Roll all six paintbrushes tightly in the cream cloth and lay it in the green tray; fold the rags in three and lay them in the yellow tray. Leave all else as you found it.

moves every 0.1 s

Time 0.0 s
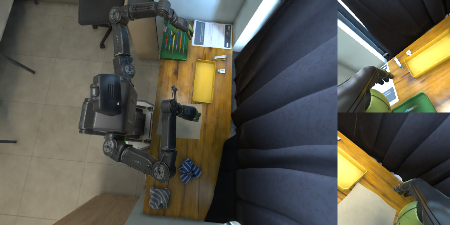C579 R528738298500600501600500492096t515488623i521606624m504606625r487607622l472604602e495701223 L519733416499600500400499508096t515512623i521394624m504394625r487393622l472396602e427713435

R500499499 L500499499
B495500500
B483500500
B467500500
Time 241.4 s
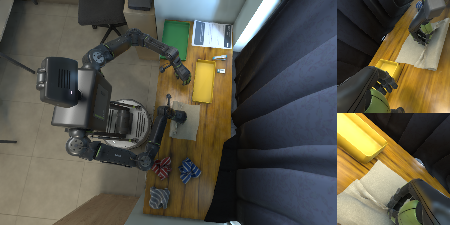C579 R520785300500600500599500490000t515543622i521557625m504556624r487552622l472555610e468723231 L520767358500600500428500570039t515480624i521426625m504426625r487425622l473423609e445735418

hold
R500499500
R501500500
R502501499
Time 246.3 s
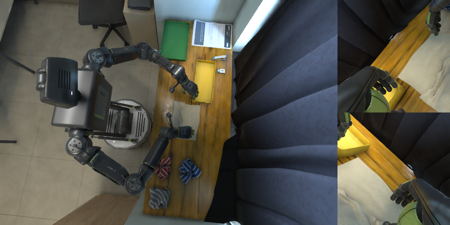C579 R527775276504600504599495509045t515517624i521577625m504577625r487578622l472580609e460713208 L533771333498600497413499549044t515483624i521423625m504423625r487423622l472420609e460742397

R520505492500496502500 L516507472499492499500
R520505492500497502500 L517510474499492499500
R520506493500497502500 L517512475500492500500
R519509494500497502500 L517514476500492500500
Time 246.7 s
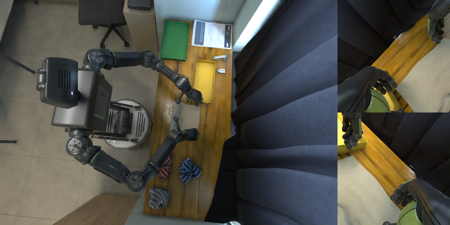C579 R537778272501600504599499515045t515517624i521577626m504577625r487578622l472580609e462713211 L541776321498600496407500538045t515483624i521423625m504423625r487422622l472420609e466743384

R516513495500497502500 L516516478500493500500
R509514496 L512518485500495499500
R503514499 L506518492500498499500
R500511500 L501516497
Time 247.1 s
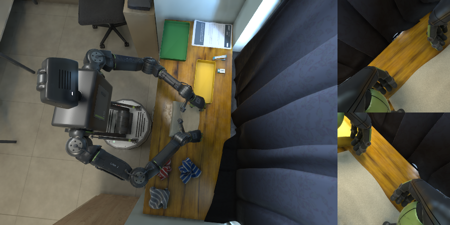C579 R542784270498600504598501517045t515517624i521577626m504577625r487578622l472580609e463716214 L546784314498600496405499531045t515483624i521423625m504423625r487422622l472420609e468745375

R499507501 L499511500
R499503500 L499505501
hold
L499499500
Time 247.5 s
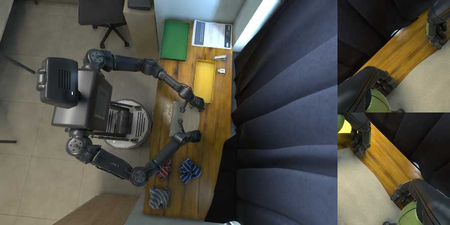C579 R542787270499600504599501517045t515517624i521577626m504577625r487578622l472580609e463717215 L546787314498600496405500531045t515483624i521423625m504423625r487422622l472420609e467746374

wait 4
R499498501 L499498501
hold
hold
hold
R498500501 L499500500
R497501501 L499501501
R497502501 L499502501
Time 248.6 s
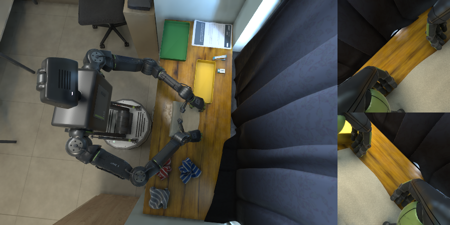C579 R541787271499600504599501517045t515517624i521577626m504577625r487578622l472580609e463717215 L546787314498600496405500531045t515483624i521423625m504423625r487422622l472420609e467746374

R497503500 L498503501
R497503500 L498503500
R497502500 L498502500
hold
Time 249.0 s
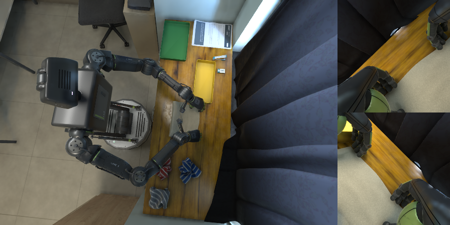C579 R541788271499600504599500517045t515517624i521577626m504577625r487578622l472580609e463718214 L546789314498600496405500531045t515483624i521423625m504423625r487422622l472420609e466747374

hold
hold
hold
R498501500 L499501500
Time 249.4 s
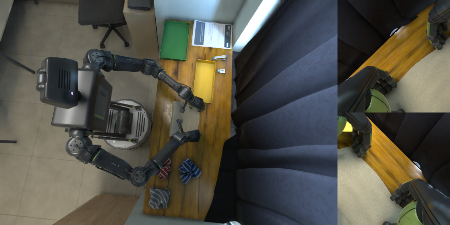C579 R541788271499600504598500517045t515517624i521577626m504577625r487578622l472580609e463718214 L546789314498600496405500531045t515483624i521423625m504423625r487422622l472420609e466747375

R498502500 L499502500
L499503500
R499503501 L499503500
Rm501500501 L499503500501500501500
